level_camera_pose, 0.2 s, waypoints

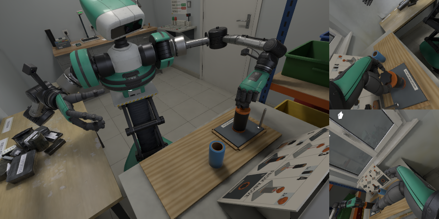R -227 247 384, 97 12 20, 17 24 -96, 96, tips 15 -12 123, 21 106 124, 4 106 125, -13 107 122, -28 104 102. L 281 413 542, 0 100 1, 82 0 57, 30, tips 15 -16 125, 15 -77 125, 6 -43 74, -10 -40 66, -22 -39 59. Camera 591, -8 60 80, 99 13 0
R443562346597512520517524404096t500500500i500500500m500500500r500500500l500500500 L570603385500600501582500557030t500500500i500500500m500500500r500500500l500500500

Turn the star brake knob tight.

L570604385500600501582500557024t500496500i500505500
